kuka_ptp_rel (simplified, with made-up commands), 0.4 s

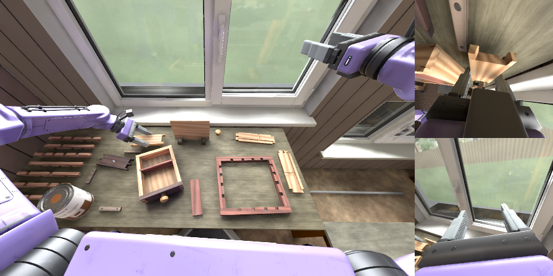R joints 149 82 63 123 66 42 18, 548 -264 449, 92 37 -13, 38 -92 10, 75. L joints 135 50 8 91 14 -60 87, 513 319 44, 9 -64 -76, 99 13 0, 56. Torso joints 516. Base. Head 3 53. Camera 125 4 583, 61 3 -79, 6 -100 0

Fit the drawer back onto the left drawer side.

R: PTP_REL {A1 -3.67, A2 -7.39, A3 -0.23, A4 -0.05, A5 17.86, A6 -3.02, A7 -15.16}
L: PTP_REL {A1 11.00, A2 -3.22, A3 -0.11, A4 9.02, A5 0.77, A6 0.49, A7 7.02}
L: GRIP(46.3)
